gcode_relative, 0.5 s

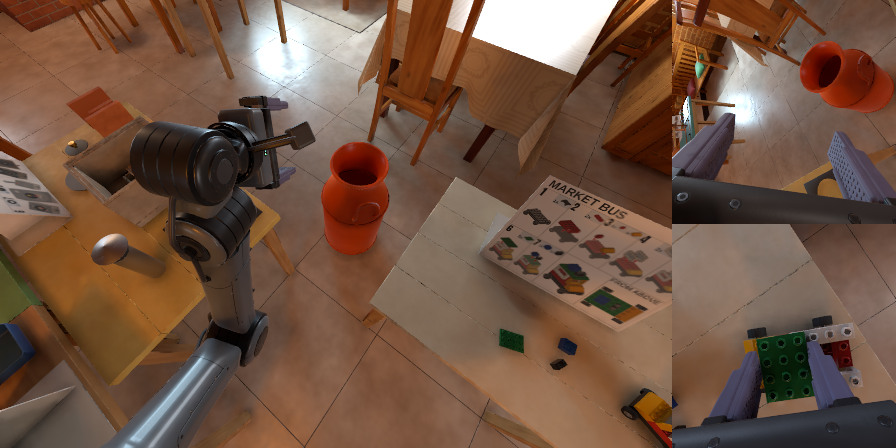R 24 -800 106, 15 -31 -94, -90 -44 0, 47. L 540 72 481, 74 -27 -61, -64 -3 -77, 94. Base. Camera 222 -4 799, 44 -2 -90, -5 -100 0

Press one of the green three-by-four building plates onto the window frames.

T1 G91 G1 X-0.6 Y-4.6 Z6.5 A0.4 B0.1 C-0.1 S57.9
